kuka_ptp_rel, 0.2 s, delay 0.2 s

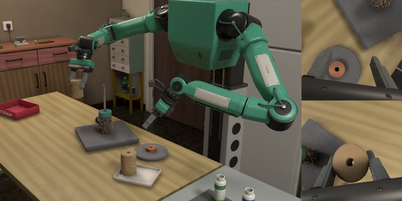R joints 54 62 -63 116 -116 60 18, 592 -265 213, 45 31 -84, 55 -83 -1, 53. L joints 19 47 -45 130 -138 65 10, 456 127 131, 38 -48 -79, -77 -64 2, 70. Torso joints 732. Base. Camera 1204 1216 659, -54 -78 -32, -82 57 0

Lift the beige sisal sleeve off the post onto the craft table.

R: PTP_REL {A1 -3.98, A2 -0.75, A3 -0.80, A4 -3.86, A5 -3.93, A6 -4.61, A7 0.84}
R: GRIP(50.9)
L: PTP_REL {A1 3.19, A2 -5.43, A3 -1.76, A4 -3.06, A5 0.20, A6 -0.26, A7 -2.34}
L: GRIP(77.1)
